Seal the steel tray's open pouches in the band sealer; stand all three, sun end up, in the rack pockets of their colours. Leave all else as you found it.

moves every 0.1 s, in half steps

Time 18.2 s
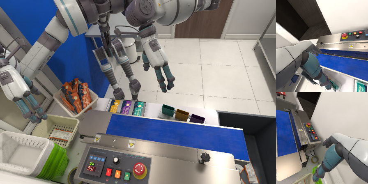C552 R391614325500600501552501415119t521486652i530630654m506630655e310642384 L507618354500600500448500585119t522514652i530370654m506370654e579585452

hold
B500502500
B499505500
B498507500
hold
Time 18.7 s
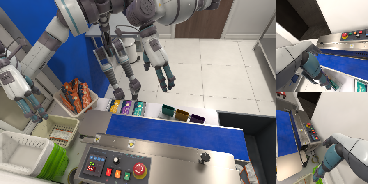C552 R392614326500600501552501415119t521486652i530630654m506630655e312642385 L508618355500600500448500585119t522514652i530370654m506370654e580585453

B500502500
B500501500
B500502500
B499503500
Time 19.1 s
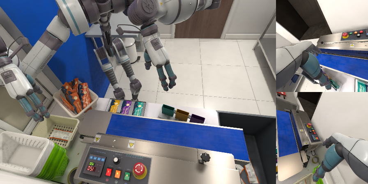C552 R393614327500600501552501415119t521486652i530630654m506630655e312642385 L509618355500600500448500585119t522514652i530370654m506370654e581585454

B499504500
B499505500
B499506500
B499507500
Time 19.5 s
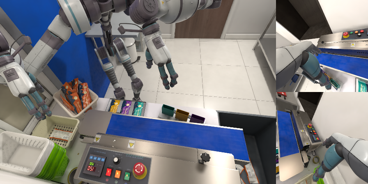C552 R395613329500600501552500415119t521486652i530630654m506630655e314642387 L511618357500600500448500585119t522514652i530370654m506370654e582585455

B499507500
B498508500
B498509500
B498509500
